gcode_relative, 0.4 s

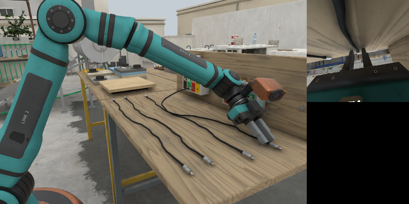R 898 -69 17, 30 -73 -62, 92 39 0, 23. Camera 525 -599 317, 6 95 -30, 100 -8 -3

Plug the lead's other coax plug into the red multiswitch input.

G91 G1 X-1.0 Y-0.2 Z6.9 A0.2 B-0.1 C0.0 S0.4
